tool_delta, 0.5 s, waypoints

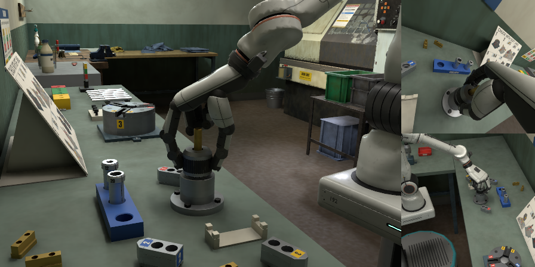R -2 266 752, 0 100 0, -97 0 25, 50, tips 22 31 177, 34 103 178, 9 102 178, -14 60 80, -31 60 73. Camera 364, 0 27 96, 100 -1 0

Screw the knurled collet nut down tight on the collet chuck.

R501500501501499603486t501518497i498490498m500490497r500500500l501499500
